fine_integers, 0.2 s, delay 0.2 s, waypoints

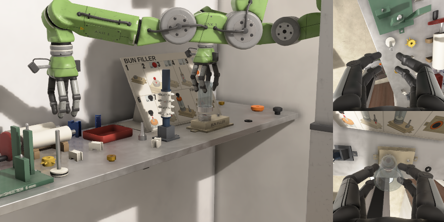R 462 -137 157, 0 -1 -100, 0 -100 1, 41, tips 19 -28 146, 18 29 147, -18 28 146, -18 -28 146. L 466 544 182, 0 0 -100, 93 -38 0, 32, tips 18 24 146, 18 -24 147, -18 -24 147, -18 24 147. Base. Camera -594 1458 466, 60 -77 -20, -79 -61 0
46169,-13660,15746,31361,-31,-49,4085,1877,-2823,14605,1842,2862,14651,-1842,2820,14639,-1842,-2786,14622,46631,54393,18204,26040,17499,-29,3151,1842,2377,14641,1842,-2374,14666,-1842,-2371,14665,-1842,2371,14665,0,0,0

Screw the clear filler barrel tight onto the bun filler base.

46124,-13732,13319,31358,-30,-48,2653,1846,-1531,14248,1842,863,14081,-1842,955,14103,-1842,-918,14078,46578,54318,18276,25972,17658,-35,3158,1842,2388,14641,1842,-2361,14640,-1842,-2360,14639,-1842,2361,14639,-33,-43,-2
